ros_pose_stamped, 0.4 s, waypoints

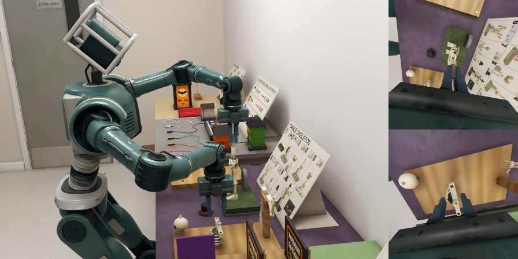R 400 -253 102, 1 0 -100, 100 0 1, 36. L 505 8 257, -1 0 -100, 100 1 -1, 7. Base. Camera 250 -1497 775, 7 95 -30, 99 -9 -5
right_pose: {position: {x: 0.3996, y: -0.2534, z: 0.1023}, orientation: {x: 0.706, y: 0.709, z: 0.004, w: 0.001}}
right_gripper: {position: 0.0358}
left_pose: {position: {x: 0.5052, y: 0.0077, z: 0.2571}, orientation: {x: -0.702, y: -0.712, z: 0.003, w: 0.001}}
left_gripper: {position: 0.0072}
base: {forward: 0.0000, left: 0.0000, turn_left: 0.000}

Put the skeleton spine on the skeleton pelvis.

right_pose: {position: {x: 0.3996, y: -0.2527, z: 0.1025}, orientation: {x: 0.705, y: 0.709, z: 0.007, w: -0.003}}
left_pose: {position: {x: 0.5052, y: 0.0077, z: 0.2451}, orientation: {x: -0.702, y: -0.712, z: 0.003, w: 0.001}}
left_gripper: {position: 0.0002}
base: {forward: -0.0004, left: -0.0002, turn_left: 0.000}
